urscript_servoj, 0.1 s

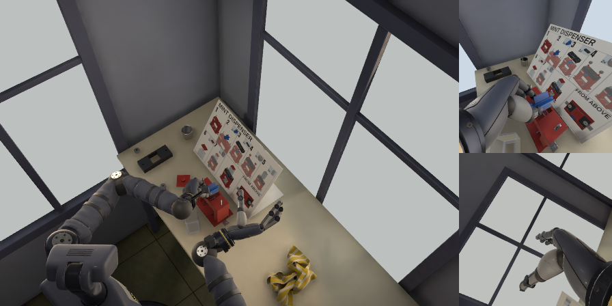R joints 139 51 -105 126 -152 85 7, 544 -205 553, 89 39 23, 40 -92 -1, 96, tips 15 -12 123, 21 106 124, 4 106 125, -13 107 122, -28 104 102. L joints 73 21 -69 108 24 -115 138, 597 76 171, 55 -26 -79, -43 -90 -1, 2, tips 16 -34 124, 16 -57 125, 6 -45 63, -10 -43 56, -22 -42 50. Torso joints 665. Base. Camera 68 -523 1686, 40 36 -84, 67 -74 0
servoj([2.4318, 0.8948, -1.8398, 2.2029, -2.6533, 1.4876, 0.1176]) # right
rq_move(0) # right
set_thumb([0.015, -0.012, 0.123]) # right
set_index([0.021, 0.106, 0.124]) # right
set_middle([0.004, 0.106, 0.125]) # right
set_ring([-0.013, 0.107, 0.122]) # right
set_little([-0.028, 0.104, 0.102]) # right
servoj([1.2774, 0.3700, -1.2034, 1.8835, 0.4245, -2.0119, 2.4033]) # left
rq_move(251) # left
set_thumb([0.016, -0.034, 0.124]) # left
set_index([0.016, -0.057, 0.125]) # left
set_middle([0.006, -0.045, 0.063]) # left
set_ring([-0.010, -0.043, 0.056]) # left
set_little([-0.022, -0.042, 0.050]) # left
set_torso([0.665])
set_base([0.000, 0.000, 0.0000])

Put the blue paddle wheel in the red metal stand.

servoj([2.4327, 0.8953, -1.8392, 2.2031, -2.6525, 1.4865, 0.1166]) # right
servoj([1.2563, 0.3705, -1.2221, 1.8787, 0.4097, -1.9943, 2.4231]) # left
rq_move(255) # left
set_thumb([0.018, -0.051, 0.119]) # left
set_index([0.018, -0.043, 0.120]) # left
set_ring([-0.010, -0.043, 0.055]) # left
set_base([0.000, 0.000, -0.0001])
